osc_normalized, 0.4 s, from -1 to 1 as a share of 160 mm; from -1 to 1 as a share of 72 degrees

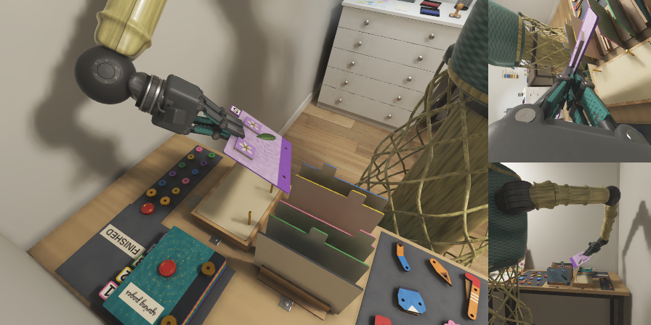R 677 -148 1048, -81 28 -51, 50 -11 -86, 2. Base. Camera 834 220 1375, -31 -62 -72, -91 42 3

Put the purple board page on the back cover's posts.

[0.101, -0.128, -0.254, 0.032, 0.165, -0.144, 1.00, 0.000, 0.000, 0.000]
